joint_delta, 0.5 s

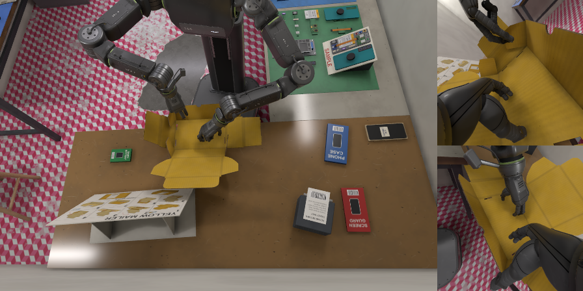R joints 95 29 -99 109 85 -73 44, 428 -30 99, -36 -24 -90, 70 56 -43, 78, tips 13 -6 104, 20 85 106, 5 84 105, -8 34 55, -18 33 50. L joints 50 47 -63 109 61 -55 -9, 506 113 15, 13 5 -99, -48 88 -2, 60, tips 13 -3 104, 20 -76 105, 6 -76 105, -8 -34 55, -18 -33 50. Torso joints 658. Base. Camera 935 375 1089, -34 -19 -92, -25 96 -11

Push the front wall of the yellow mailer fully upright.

R499386392339568528473501t500499500i500499500m500500500r500500500l500500500 L493498495493495506497502t504502501i500501500m500500500r500500500l500500500 T501 B500500500
